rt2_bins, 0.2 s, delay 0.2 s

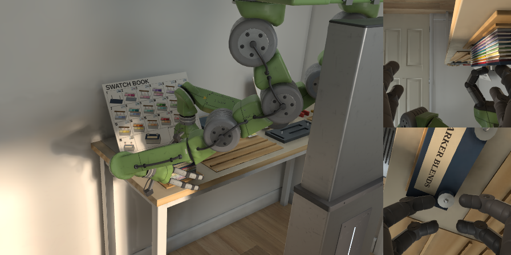R 444 117 50, 3 -6 -100, 87 49 0, 27, tips 18 -21 131, 18 22 131, -18 19 130, -18 -19 130. L 322 214 74, 7 -91 -40, 100 7 3, 126, tips 18 72 147, 18 -72 147, -18 -71 147, -18 71 147. Base. Camera -591 863 711, 74 -55 -39, -58 -82 4

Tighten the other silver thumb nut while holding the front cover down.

0 128 129 132 128 128 137 207 128 128 128 128 128 128 128 128 128 128 128 128 128 128 128 128 128 128 5 128 128 128 128 128 128 128 128 128 128 128 128 128 128 128
